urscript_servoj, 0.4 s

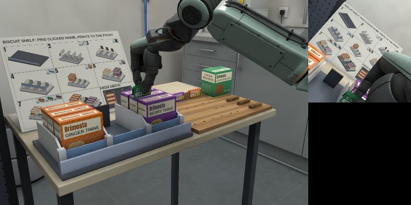R joints -56 4 114 -28 -74 31, 453 399 960, 23 9 -97, 90 35 25, 0, tips 19 44 149, 22 68 151, 8 54 77, -13 51 68. Torso joints 712. Base. Camera -266 564 1151, 92 -25 -31, -26 -96 -1
servoj([-0.9742, 0.0671, 1.9963, -0.4812, -1.2949, 0.5475])
rq_move(255)
set_thumb([0.019, 0.044, 0.149])
set_index([0.022, 0.068, 0.151])
set_middle([0.008, 0.054, 0.077])
set_ring([-0.013, 0.051, 0.068])
set_torso([0.712])
set_base([0.000, 0.000, 0.0000])

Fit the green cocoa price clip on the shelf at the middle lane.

servoj([-1.1646, 0.0186, 1.8743, -0.6213, -1.2459, 0.7930])
set_thumb([0.021, 0.053, 0.147])
set_index([0.023, 0.060, 0.148])
set_middle([0.008, 0.053, 0.076])
set_base([0.000, 0.000, 0.0005])
